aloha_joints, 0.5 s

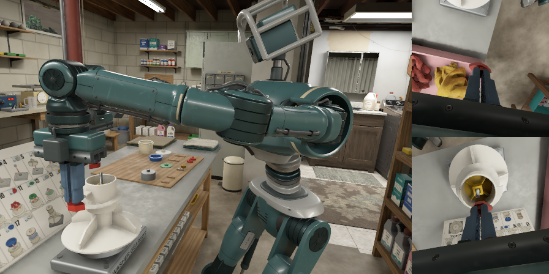R joints 96 4 -82 52 -91 100 -97, 574 -25 282, 1 0 -100, 58 81 0, 5. L joints 97 21 -86 50 -90 99 -98, 614 200 283, 0 0 -100, -81 59 0, 5. Torso joints 430. Base. Camera 579 704 507, -40 -89 -22, -92 40 5
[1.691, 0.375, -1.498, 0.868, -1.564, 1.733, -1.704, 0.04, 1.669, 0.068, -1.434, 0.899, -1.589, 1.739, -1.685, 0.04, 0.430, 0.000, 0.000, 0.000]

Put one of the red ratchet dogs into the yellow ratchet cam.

[1.692, 0.377, -1.498, 0.870, -1.564, 1.733, -1.703, 0.00, 1.635, 0.081, -1.448, 0.906, -1.605, 1.705, -1.675, 0.00, 0.430, 0.000, 0.000, 0.000]
